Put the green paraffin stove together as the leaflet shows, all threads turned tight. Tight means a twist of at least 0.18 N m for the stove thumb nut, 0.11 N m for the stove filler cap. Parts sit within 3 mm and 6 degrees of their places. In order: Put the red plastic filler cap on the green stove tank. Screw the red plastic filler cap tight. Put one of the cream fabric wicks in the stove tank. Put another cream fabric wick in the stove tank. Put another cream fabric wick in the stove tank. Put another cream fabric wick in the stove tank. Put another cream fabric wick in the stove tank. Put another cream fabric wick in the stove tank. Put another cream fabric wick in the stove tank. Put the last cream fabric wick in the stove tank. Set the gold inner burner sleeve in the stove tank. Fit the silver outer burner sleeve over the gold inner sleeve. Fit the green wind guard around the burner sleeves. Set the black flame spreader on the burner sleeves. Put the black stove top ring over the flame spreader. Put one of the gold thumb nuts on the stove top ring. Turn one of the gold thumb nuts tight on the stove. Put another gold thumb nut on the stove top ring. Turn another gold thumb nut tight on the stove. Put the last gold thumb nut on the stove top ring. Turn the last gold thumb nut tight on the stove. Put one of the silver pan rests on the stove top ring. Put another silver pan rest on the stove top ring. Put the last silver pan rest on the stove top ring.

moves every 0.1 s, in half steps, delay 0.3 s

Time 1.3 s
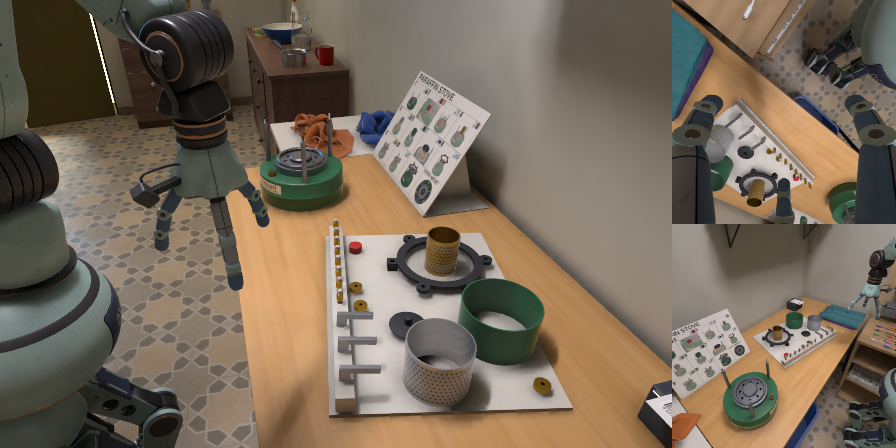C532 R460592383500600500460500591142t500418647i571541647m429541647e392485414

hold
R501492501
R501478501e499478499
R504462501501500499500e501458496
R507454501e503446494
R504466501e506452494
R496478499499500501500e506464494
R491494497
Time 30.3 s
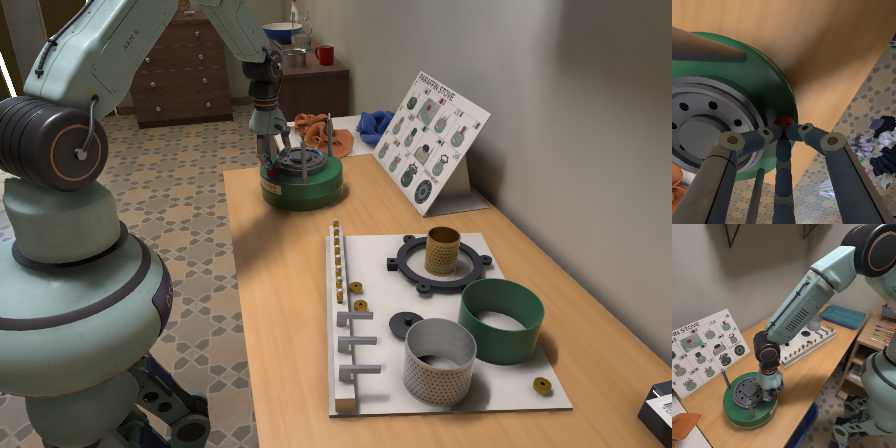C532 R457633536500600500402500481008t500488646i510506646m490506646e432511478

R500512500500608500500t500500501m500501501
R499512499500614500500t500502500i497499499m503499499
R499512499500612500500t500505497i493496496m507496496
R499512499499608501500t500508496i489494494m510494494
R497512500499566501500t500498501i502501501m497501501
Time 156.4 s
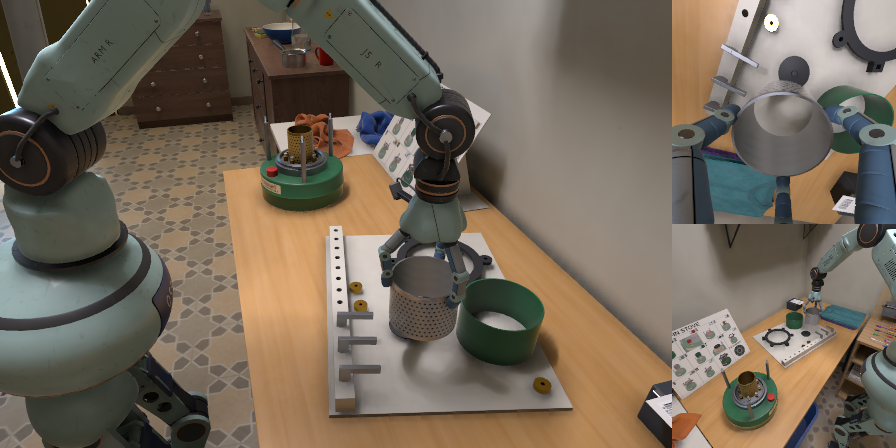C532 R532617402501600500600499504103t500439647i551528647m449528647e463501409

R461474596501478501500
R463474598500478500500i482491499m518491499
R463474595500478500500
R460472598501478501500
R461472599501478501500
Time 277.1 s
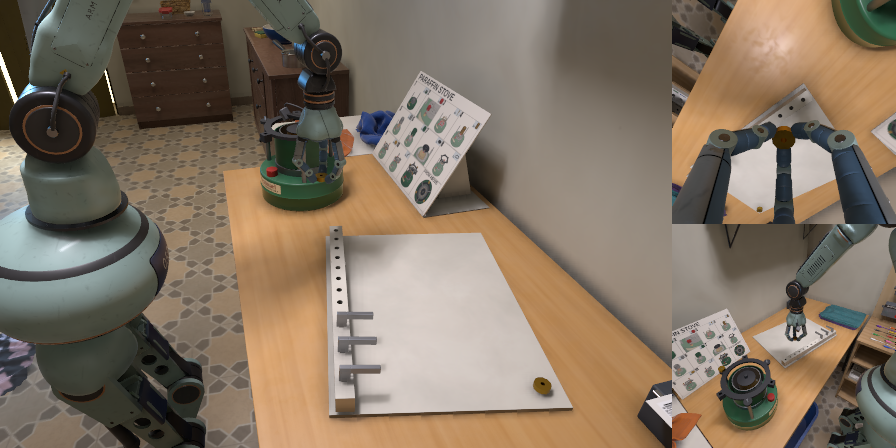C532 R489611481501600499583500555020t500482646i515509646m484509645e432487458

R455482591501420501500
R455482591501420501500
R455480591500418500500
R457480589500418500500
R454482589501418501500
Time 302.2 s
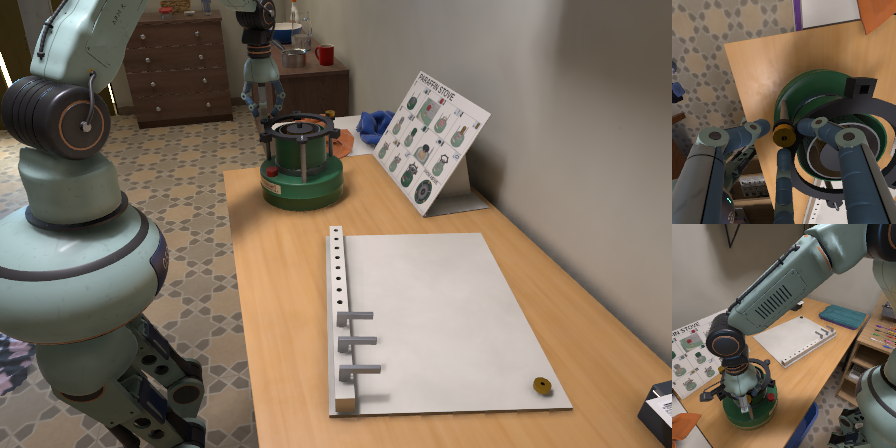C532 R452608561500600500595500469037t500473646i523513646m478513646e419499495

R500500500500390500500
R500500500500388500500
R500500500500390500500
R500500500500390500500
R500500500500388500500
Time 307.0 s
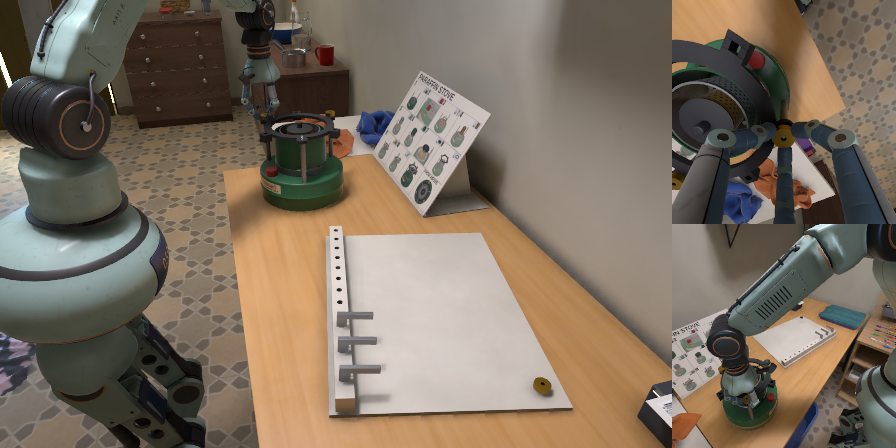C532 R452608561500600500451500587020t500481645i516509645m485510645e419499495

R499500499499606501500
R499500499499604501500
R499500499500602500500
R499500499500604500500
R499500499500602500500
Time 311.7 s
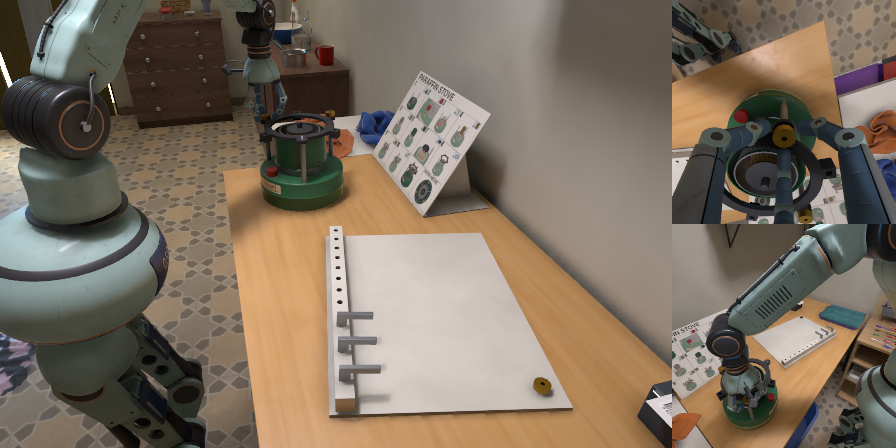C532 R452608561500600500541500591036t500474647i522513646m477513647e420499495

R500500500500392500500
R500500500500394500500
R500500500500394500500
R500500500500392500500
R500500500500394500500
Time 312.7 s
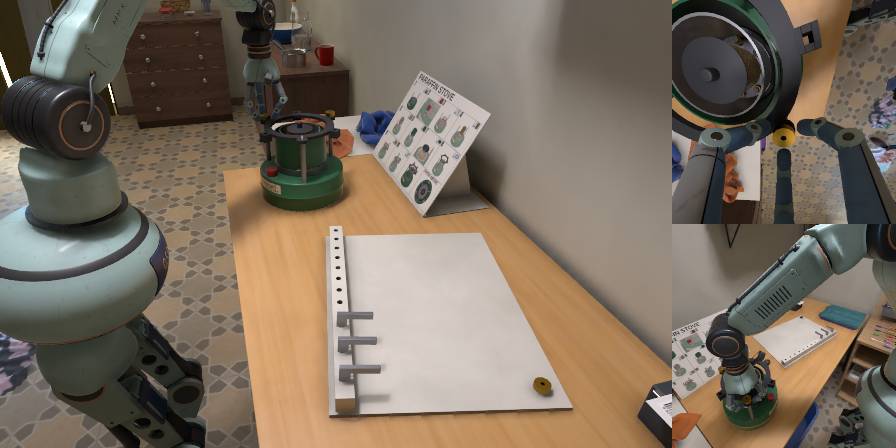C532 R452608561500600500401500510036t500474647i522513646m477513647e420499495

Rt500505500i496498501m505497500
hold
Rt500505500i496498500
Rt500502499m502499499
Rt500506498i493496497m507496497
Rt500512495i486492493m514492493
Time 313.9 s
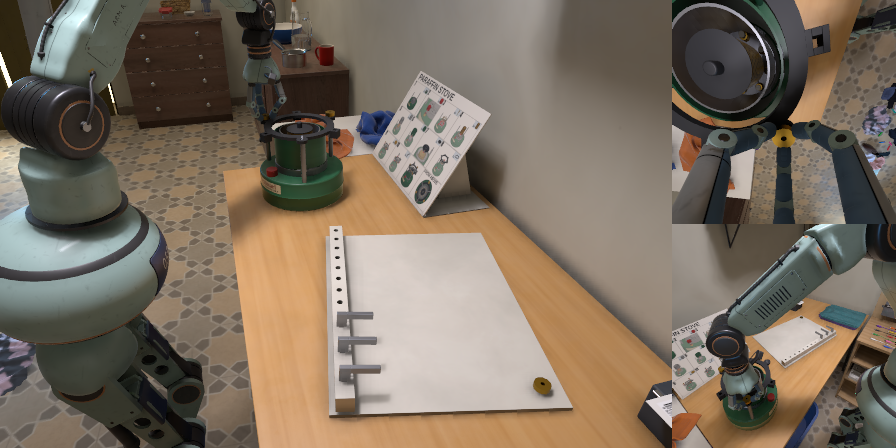C532 R452608561500600500400500510021t500481646i516509646m484509645e420499495

R500500500500590500500
R499500499500598500500
R499500499500600500500
R500500500500602500500
R500500500500602500500
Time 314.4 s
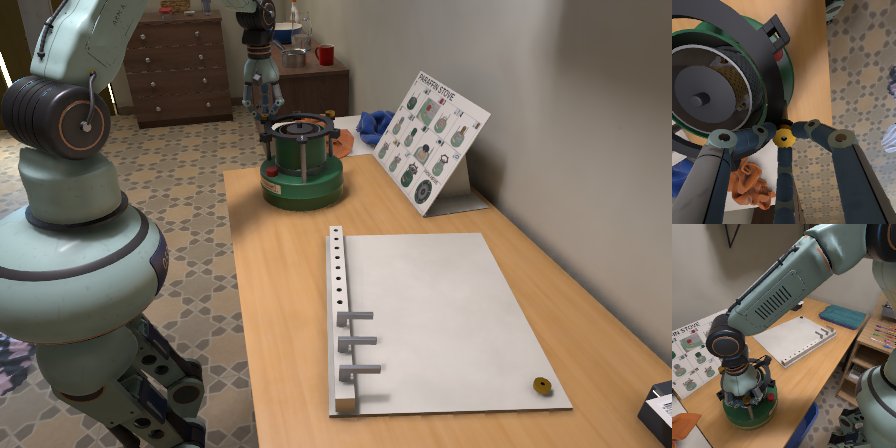C532 R452608561500600500422500563021t500482646i516508646m485510645e419499495

R499500499500602500500i481491490m516488490
R499500499500600500500
R500500500501600501500
R500500500501602501500
R500500500500602500500
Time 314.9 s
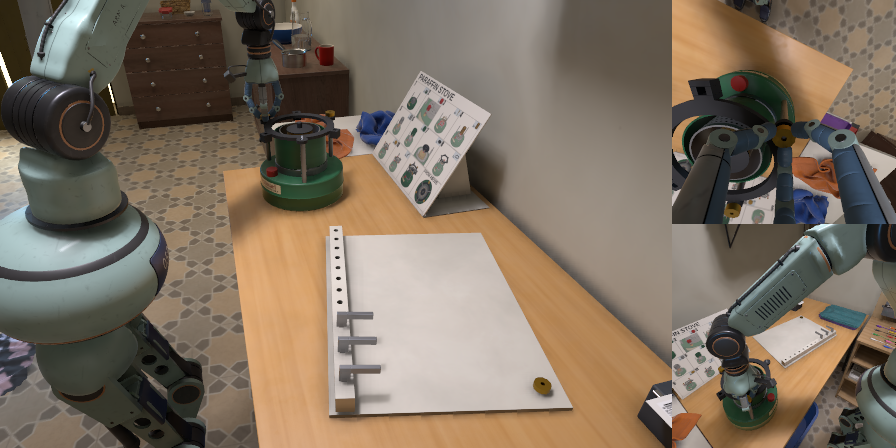C532 R452608561500600500506500600021t500482646i516509646m485510645e419499495

R500500500500600500500
R499500499500600500500
R500500500500598500500
R500500500500600500500
R500500500500600500500
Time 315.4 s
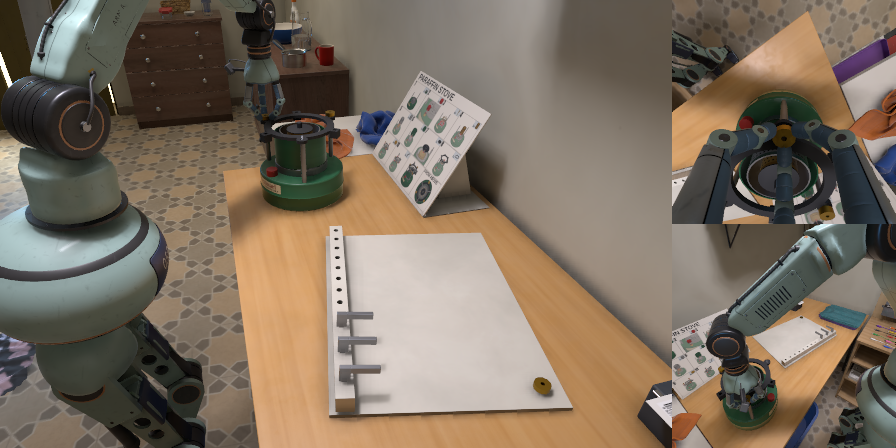C532 R452608561500600500579500561021t500482646i516509646m485510645e420499495

R500500500500602500500
R500500500500598500500i480491489m516487490
R500500500500602500500
R500500500500578500500
R500500500500536500500
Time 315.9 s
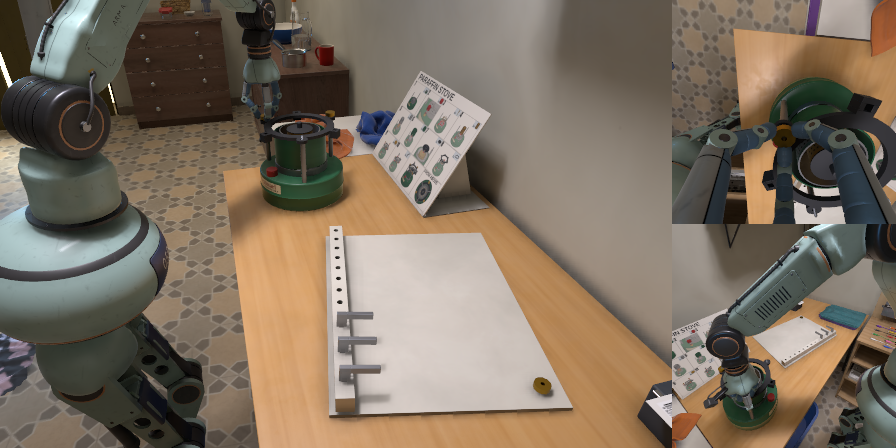C532 R452608561500600500593500462021t500482646i516509646m485510645e420499495

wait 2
Rt500518491i476489486m520485487
Rt500526484i467483475m530479476
R500502500500502500500t500528482i465483472m532478473
hold
R499500499500504500500
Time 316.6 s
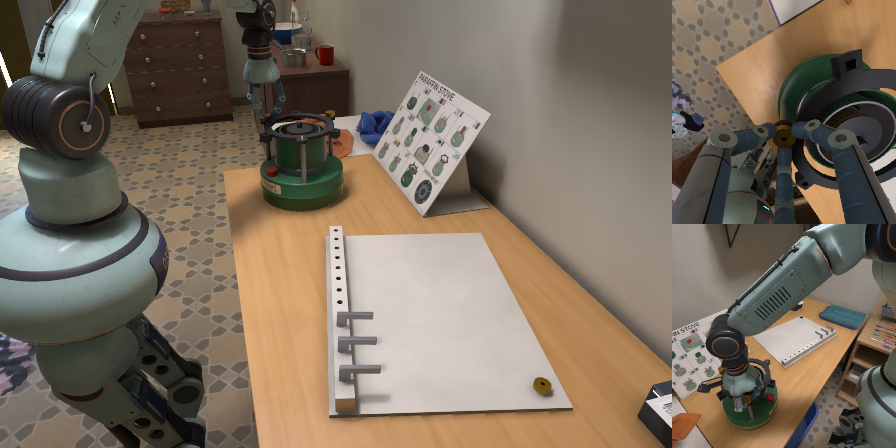C532 R452609561500600500574500433020t500482646i516509646m485510645e420499495

R499500499500524500500i466482473
R499500499500548500500
R500500500500560500500
R500500500500558500500
R500500500500536500500
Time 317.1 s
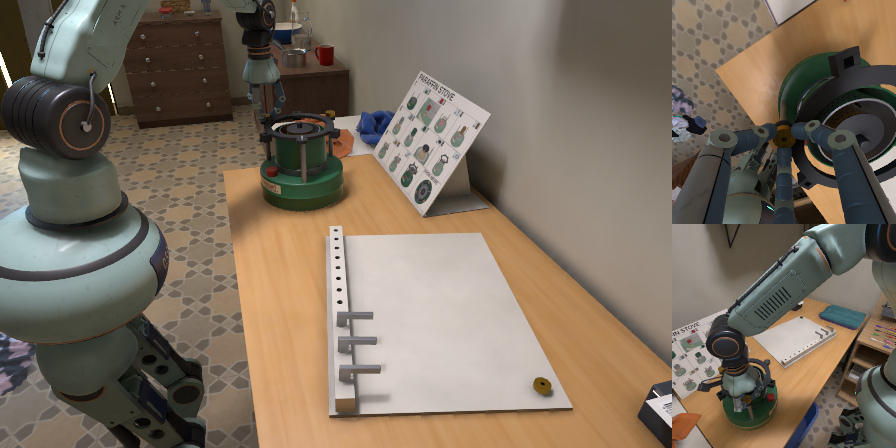C532 R452609561500600500568500427019t500483645i515509645m485509645e420499495

Ri464484472
hold
Ri463485472m529476474
R501500499500504500500
R501500499500524500500
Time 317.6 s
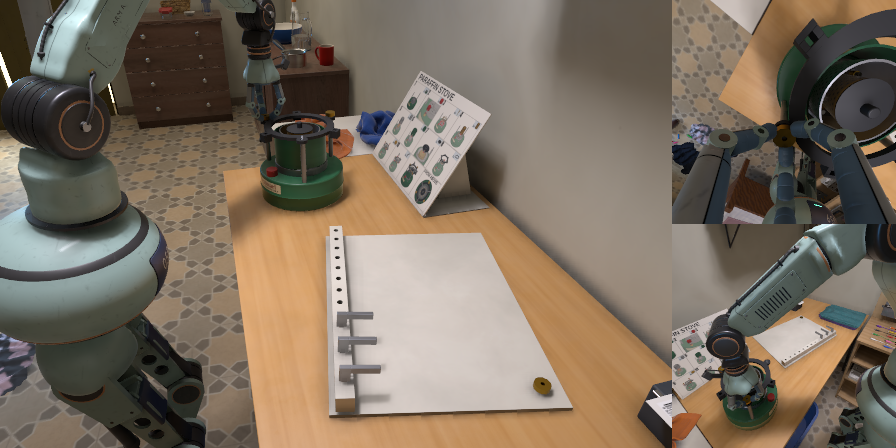C532 R452609561500600500536500407019t500483645i517507645m486511645e420499495

R500500500500542500500
R500500500500532500500
hold
hold
R501500499500524500500i463486472m529475474
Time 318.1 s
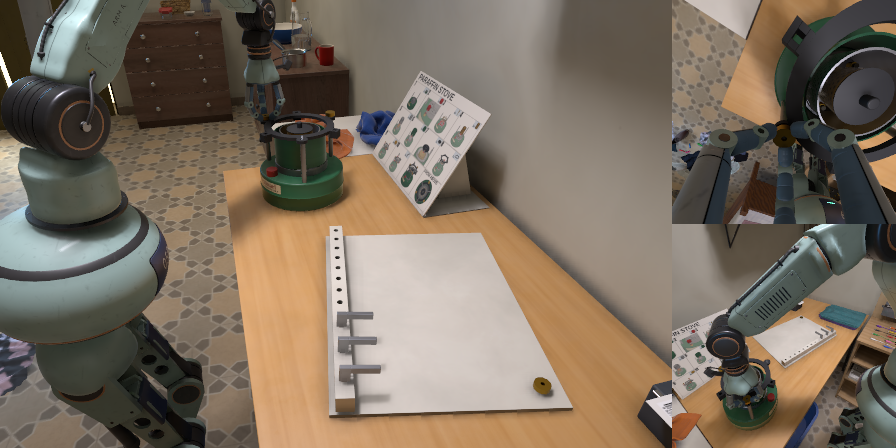C532 R452609561500600500518500402019t500483645i516507645m486510645e420499495

R501500499500544500500
R500500500500534500500
hold
hold
R501500499500516500500t501527483i462488472m528474474
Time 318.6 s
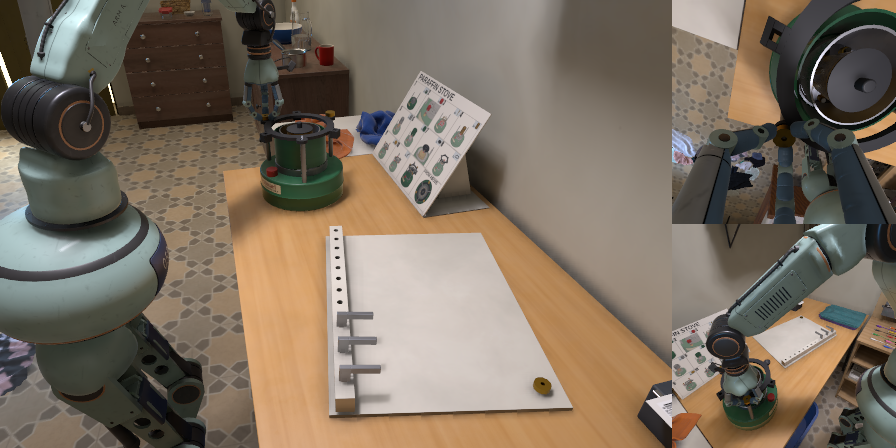C532 R452609561500600500498500400019t500483645i516507645m486510645e420499495

R501500499500528500500
R501500499500520500500
Rt501527483m527473474
hold
hold
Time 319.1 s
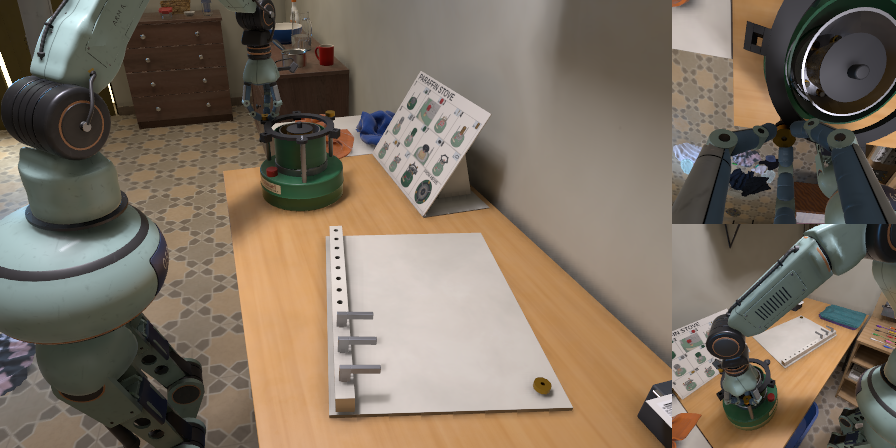C532 R452609561500600500485500401019t500483645i517507645m486511645e420499495

Rt500515493i479492489m517487490
Rt500501500i499500500m501500500
Rt500498500i502501500m498501500
Rt500496500i503503500m496501500
Rt500497499
Ri502502500m497500500
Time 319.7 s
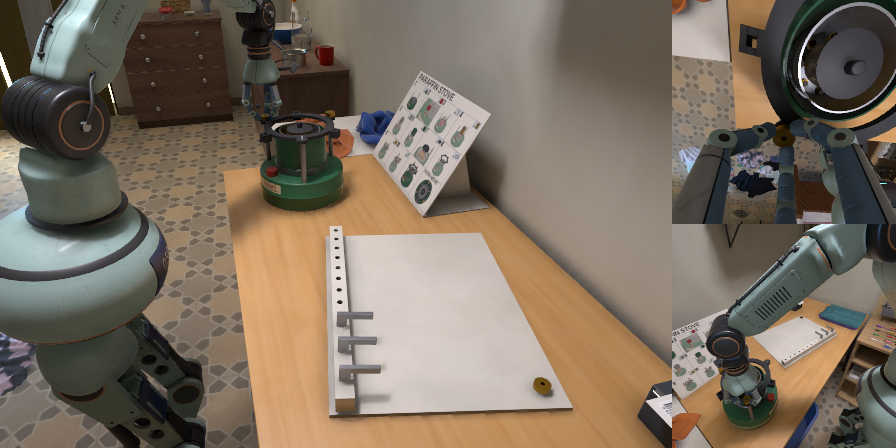C532 R452608561500600500483500401023t500480646i519507646m486513646e420499495

Rm498501500
Rt500498500i502502500m497500500
Rt500497501i502503501m496500501
hold
Rt500498501i501502501
hold
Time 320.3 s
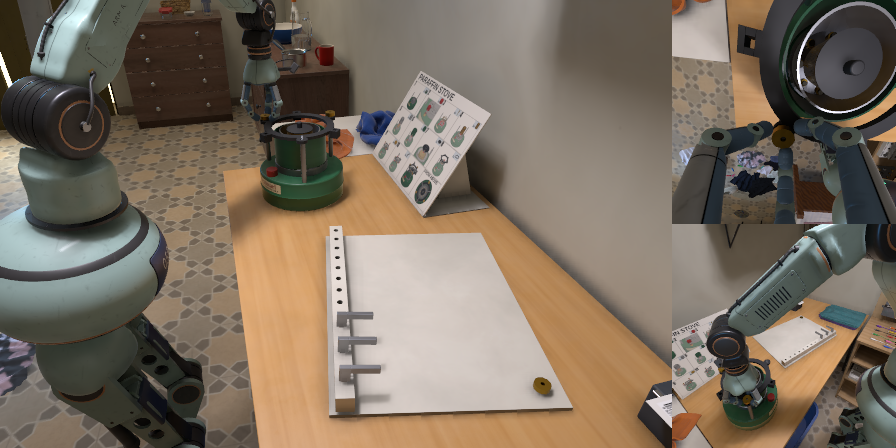C532 R452609561500600500483500401032t500476645i522510646m480513646e420499495

R500494500i500501500m499500500
R500482500
R500472500
R500472500
R500480500
hold
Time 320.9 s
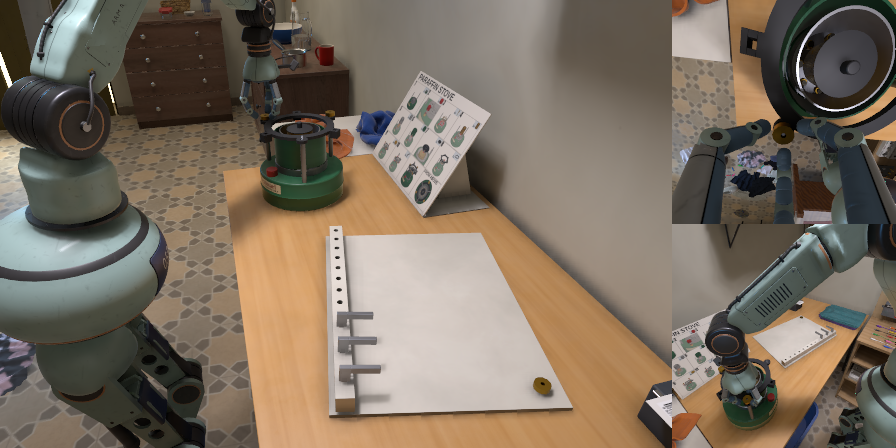C532 R452605561500600500483500401035t500474646i522513647m478513646e419498494

hold
hold
R500476500t500504500i496498500m504498500
R503452494
R517440474501498499500t500504500i496498500m504498500
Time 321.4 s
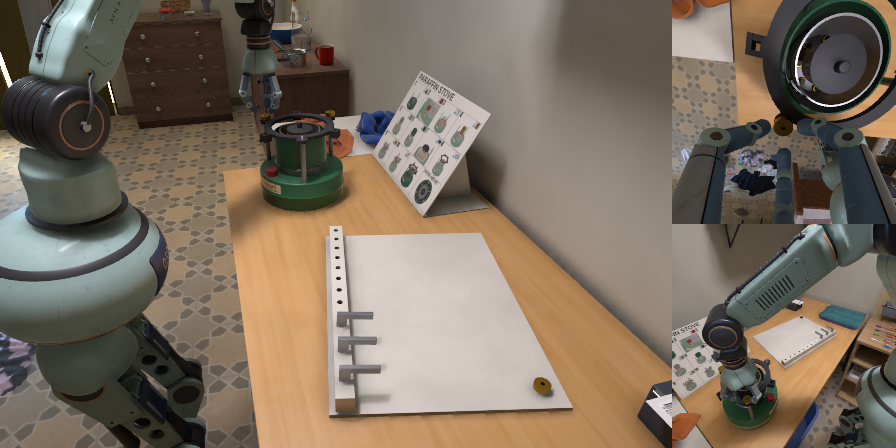C532 R452603561500600500483500401035t500474646i522513647m478513646e419497493

R534444452503496497500t500504500i496498500m504498500
R550468432504494496500t500504500i496498500m504498500
R560502419503492494500t500504500i496497500m504497500
R564522415503492494500t500504500i496497500m504497500
R566526413503492494500t500504500i495497500m504497500
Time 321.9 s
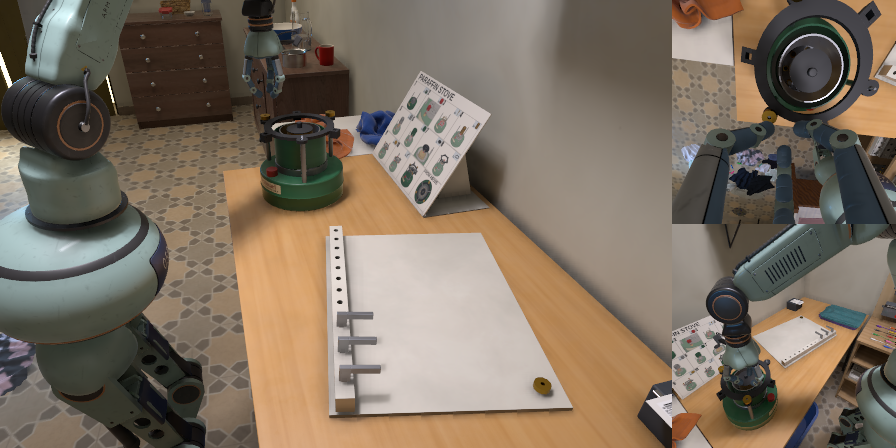C532 R459590552502600502486503401023t500480646i517510647m483510647e417489483

R564526412503492494500t500504500i495498500m504498500
R563528413503492494500t500504500i495498500m504498500
R563526416503492494500t500504500i495497500m505498500
R563526416503492494500t500504500i495497500m505497500
R563528413504492493500t500504501i495497500m505497500
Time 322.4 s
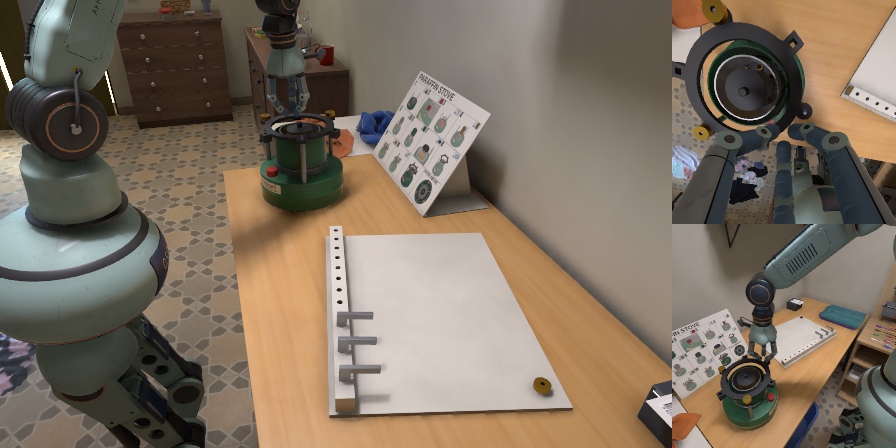C532 R476597527507600506494507400010t500487646i511506647m489506647e422486471

R564528415504492493500t500504500i496497499m505497499
R570526420501492493500t500505500m504498499
R579526429500492492500t500504498i493496497m506497497
R590526443499492490500t500504498
R597526458497492492500t500504497i493496496m507496496
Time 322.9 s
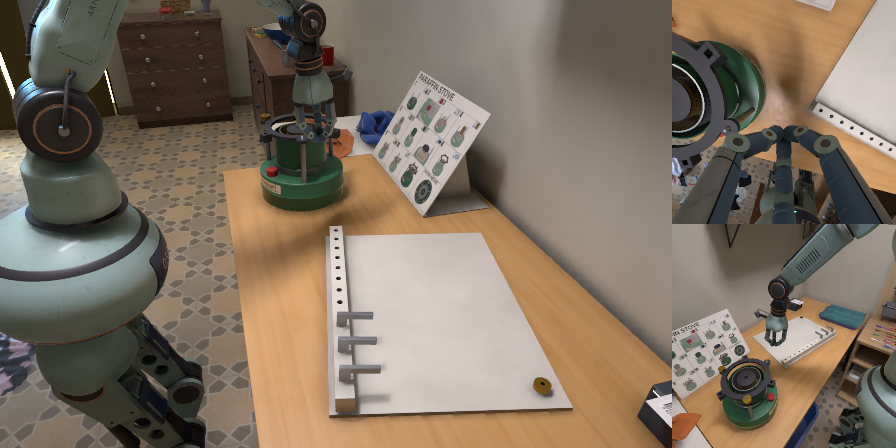C532 R494604504511599510502510401000t500491647i507503648m493504647e429487463

R600526464496492490500i493496496
R600524464497494489500
R602524465497494489500m506497497
R603524464496494490500
R602524465496494490500
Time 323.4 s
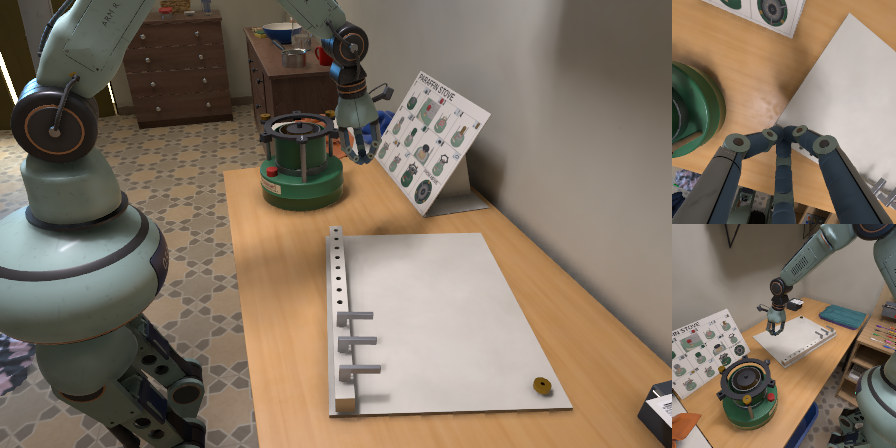C532 R520611491518598510510508401000t500492647i506503648m493503647e444496461

R600524467499494490500
R600524467499494490500i494497496
R602524465497494489500
R600524467497492489500
R597526464497492489500t500504498
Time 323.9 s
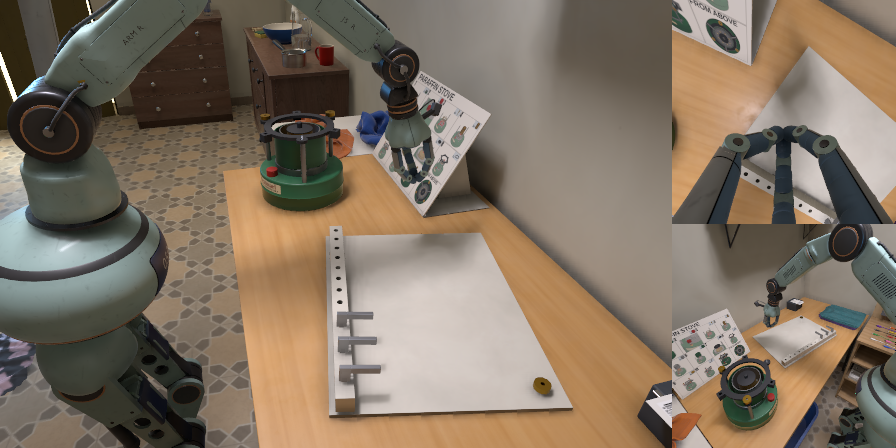C532 R548618480525596508517504401000t500492647i506503647m493503647e460512458

R586526447494494489500
R569526427493494490500m505497497
R542522412493496490500
R522522401491496492500
R513520395490496493500i494496497
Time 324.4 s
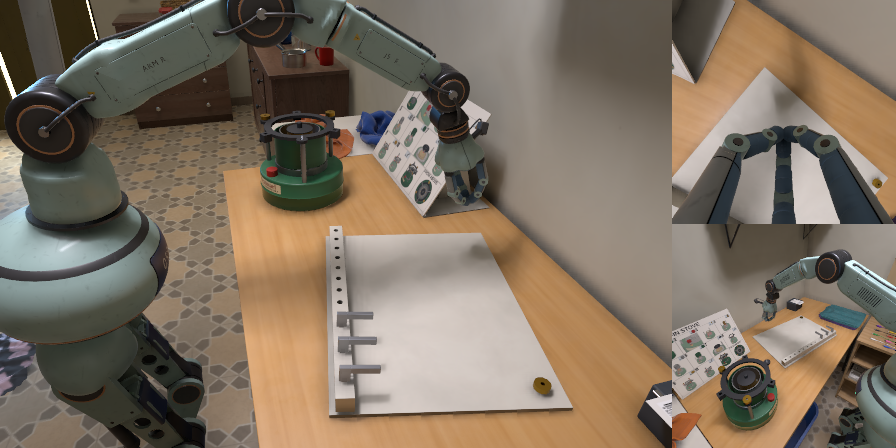C532 R572625466533594506524498403000t500492647i506503647m493503647e472531452

R513522392490496493500
R515522394490496493500
R515524394490496493500
R513522395490496493500i495497497
R513522392489494494500
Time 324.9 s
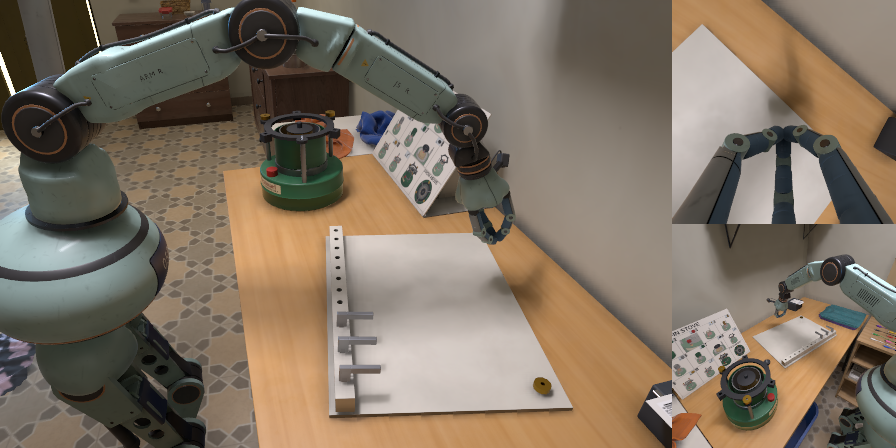C532 R576631437539592499527488404000t500492647i506503647m493503647e474535440

R515520394489494494500
R513524392490496493500
R515522394489496492500
R513522395489496492500
R512520399490496493500
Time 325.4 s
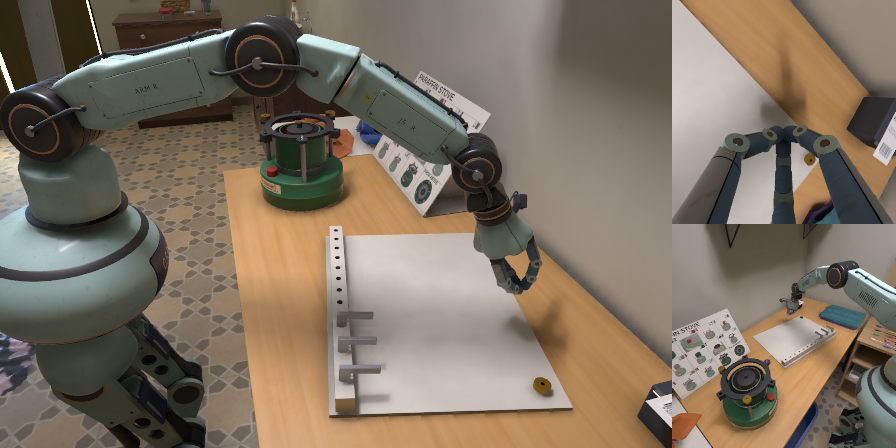C532 R580637407544590493531478407000t500492647i506503647m493503647e475542426

R512520408491496494500
R509516428493498496500
R507510450494500497500m504497497
R504504476
R501502493499500499500
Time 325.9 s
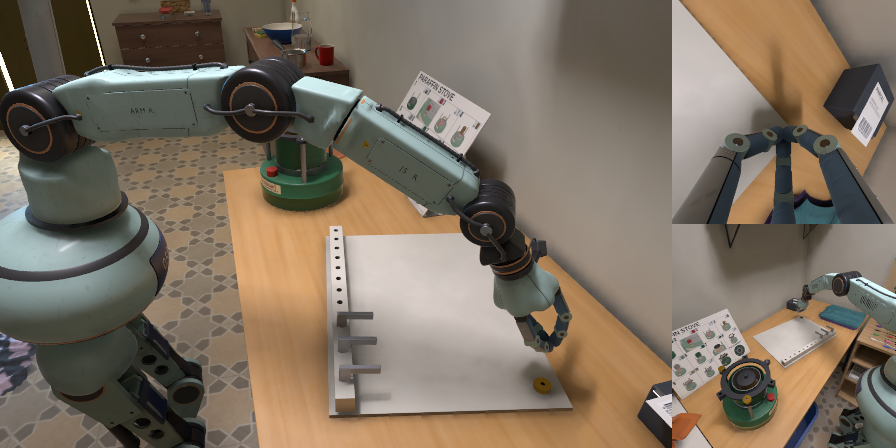C532 R583642382549586487532468411000t500492647i506503647m493503647e475555414

hold
hold
R497516497
R493534496
R493548496t500503498
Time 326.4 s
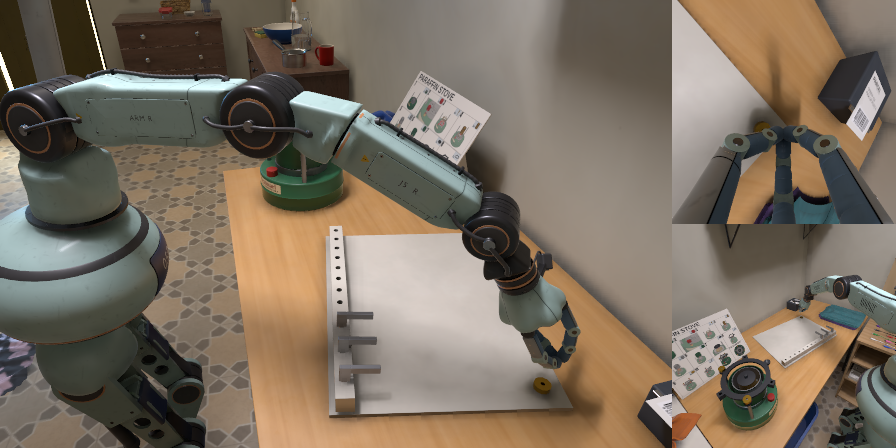C532 R583643379549586486532467411000t500492647i506503647m493503647e475557413

R494548497
R499538499
R500526500
R499516501
Rt500513493i482489486m518489487
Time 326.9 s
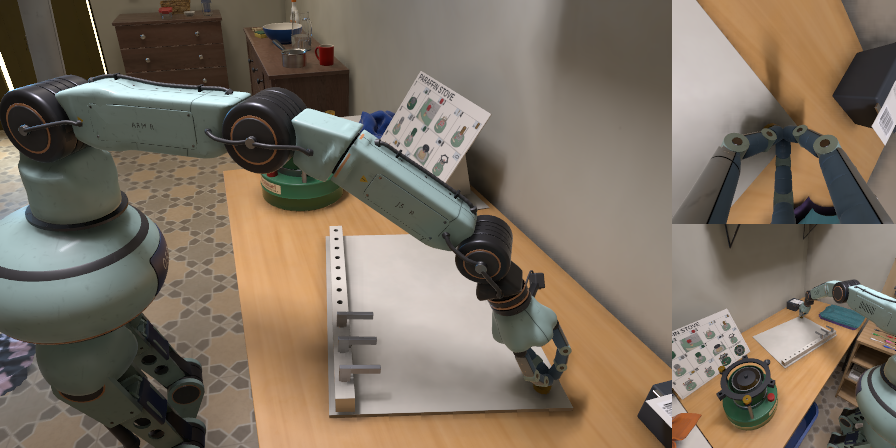C532 R582653378549586486532467411000t500491646i506503647m493503647e476564412

Rt500523485i470482472m530482473
Rt500528479i464479462m535479464
R497510497t500528480i464479464
R484508502m535480465
R468508507
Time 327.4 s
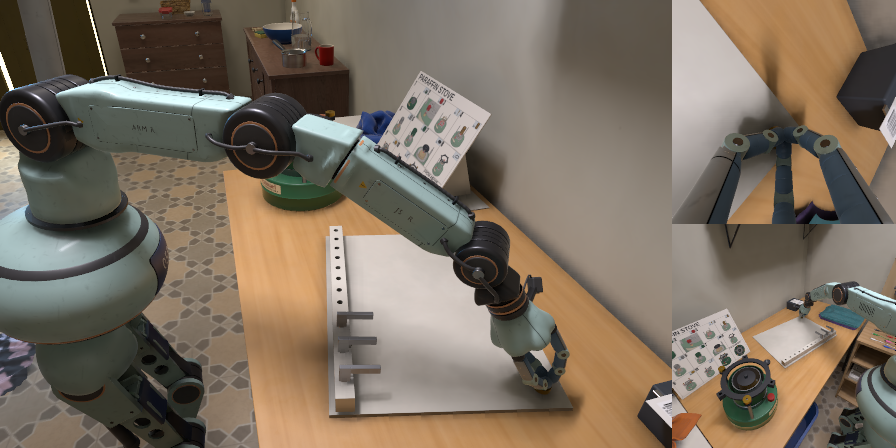C532 R582654378550585486532466411000t500494644i505503646m495503646e476564412

R455508512
R448506513i464478463
R445506516
R446506515
R446506515
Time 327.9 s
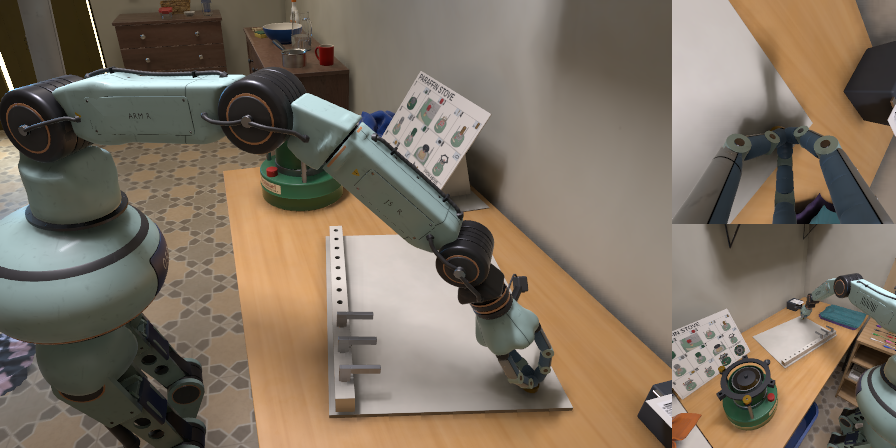C532 R573655380550585485532466412000t500496644i505504647m495504646e475551413

R446506515
R448506516
R448506516501498501500
R456506513
R463506509
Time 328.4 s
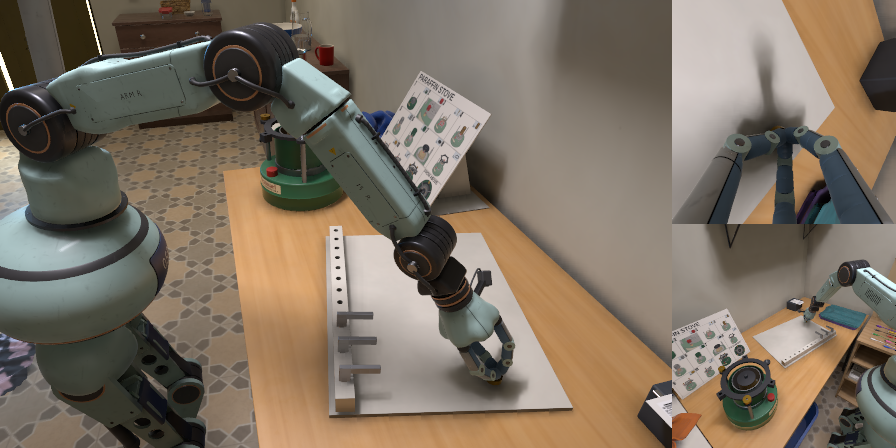C532 R561654384550585485532466412000t500496644i505504647m495504646e472541414

R469506509
R472506509
R473506507t500526481
R475506506e494488500
R470500504
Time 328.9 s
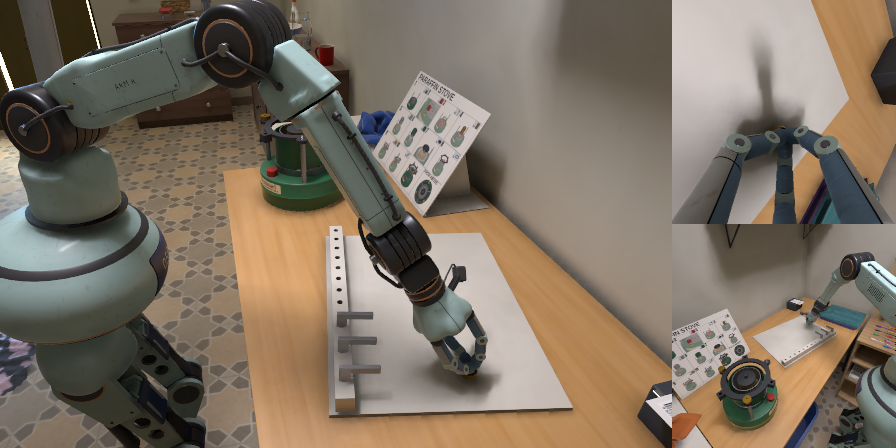C532 R551654387549586486533466412000t500496644i505504647m495504646e470532415

R489486500m535478465
R489494500
R492460500
R492462500
R499482501
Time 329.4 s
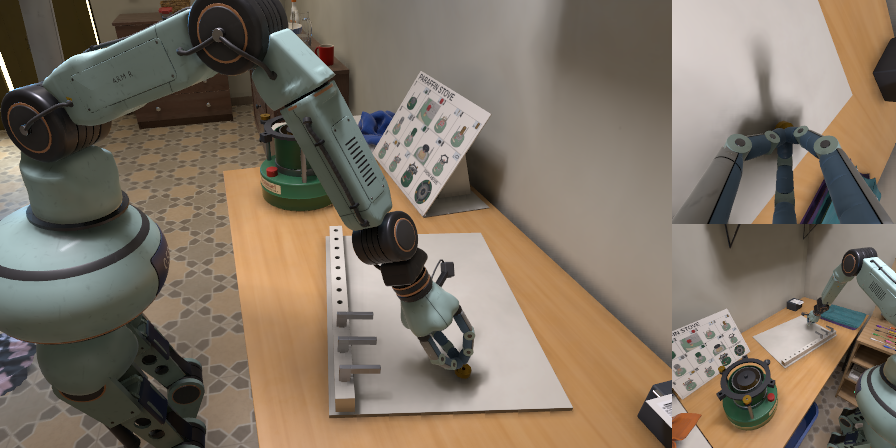C532 R548653388549586486533467412000t500496644i505504647m495504646e468529415

hold
Rt500523484i467480469m532481470
Rt500517488i473484477m526484478
R500500500500496500500t500514490i477487481m522487482
R500500500497488503500t500503495i488494490m511494491
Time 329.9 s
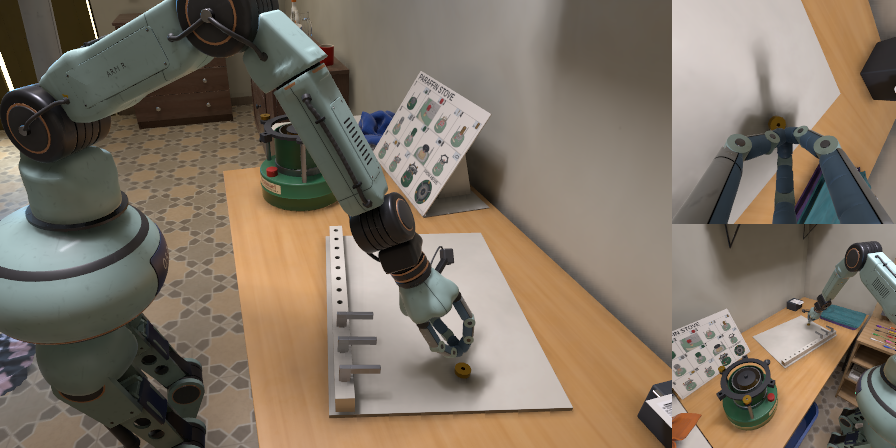C532 R547647388550585486533466412000t500496645i505504647m495504646e466524416

R501500499496476507500t500486500i508505498m492505499
R503498497492466511500t500478502i519511501m481511501
R501498496490458516500t500480503i519511502m481511502
R503496494489452517500i514508502m486508502
R503496494487450516500i505503500
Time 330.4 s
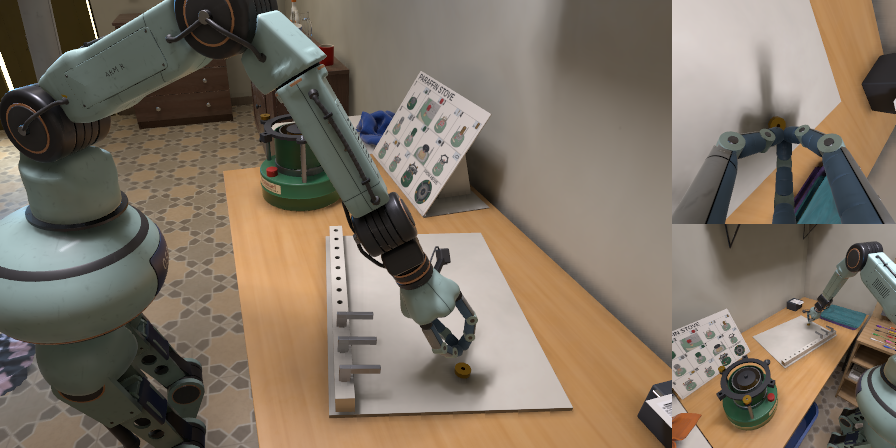C532 R547646388548587491548465419012t500483645i511507645m489507645e466524415

R504496496489450514500t500499500m499500500
R503496497490448516500t500501500
R504496496489448517500
R504496496487450516500i499499500
R506498497489450514500
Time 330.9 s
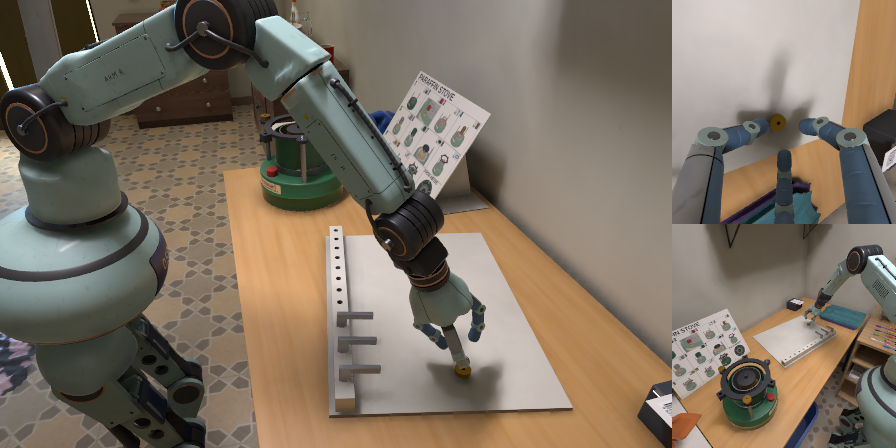C532 R548645387536593502583469455040t500472646i524514647m476514647e466528411

R507496499490450516500t500501500m501499500
R504496499490450516500
R504496499487450516500
R504498499487450516500
R507496499490452516500
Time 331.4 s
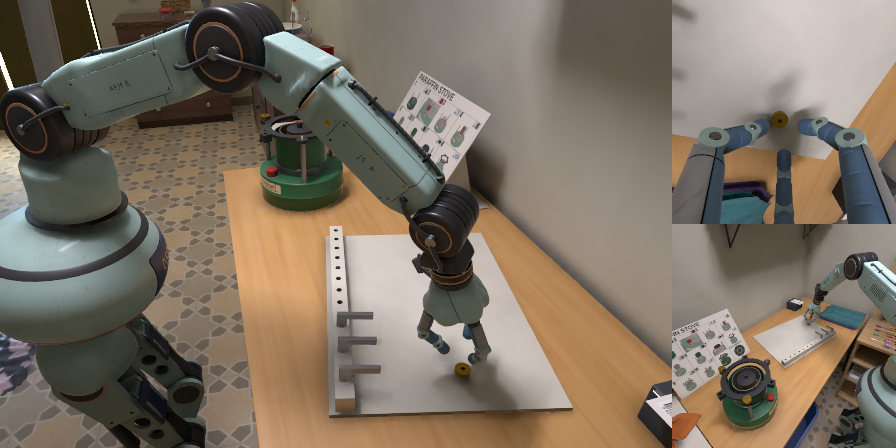C532 R549644386519598506598480502037t500474646i523513647m477513647e469535411

R506498500492454514500
R506498500490460513500
R503498500493470510500
R503498500496480507500
hold
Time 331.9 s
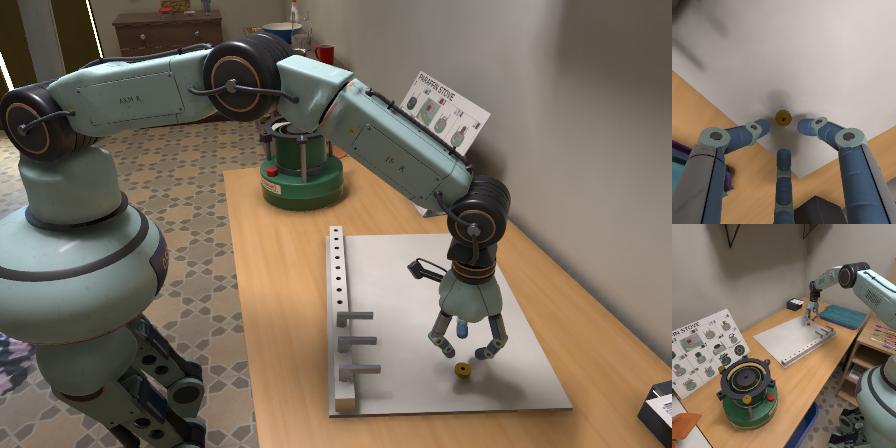C532 R550644386504600502589496545037t500474646i523513647m477513647e473545412

R500500500500498500500
hold
hold
R503516500
R506534500500502500500
